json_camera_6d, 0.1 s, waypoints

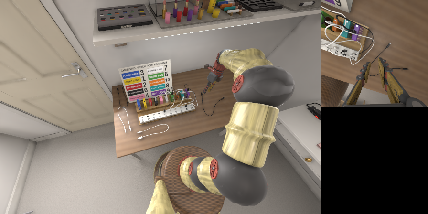R 359 -132 830, 0 52 85, 78 -53 32, 27. Base. Camera 821, 0 -51 -86
{"arm": {"position": [0.359, -0.132, 0.830], "rotation": [-0.622, -0.669, 0.407, 0.783, -0.531, 0.324], "gripper": 0.027}, "base": [0.000, 0.000, 0.000]}

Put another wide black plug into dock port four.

{"arm": {"position": [0.384, -0.154, 0.886], "rotation": [-0.147, -0.849, 0.508, 0.989, -0.124, 0.078], "gripper": 0.027}, "base": [0.000, 0.000, 0.000]}
